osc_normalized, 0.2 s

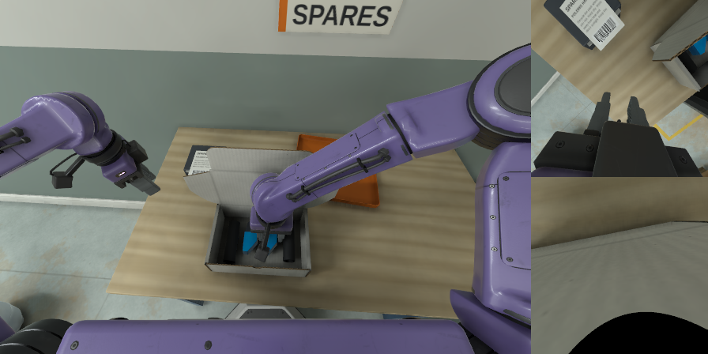R 329 -14 42, 1 0 -100, -6 -100 0, 42. L 406 276 181, 9 -15 -98, -85 -53 0, 30. Base. Head 0 54. Camera 123 0 602, 58 0 -81, 0 -100 0

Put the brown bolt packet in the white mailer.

[0.003, -0.005, 0.209, 0.000, 0.000, 0.000, 0.11, 0.000, 0.000, 0.000, 0.000, 0.000, 0.000, 0.35, 0.000, 0.000, 0.000, 0.000, 0.000]
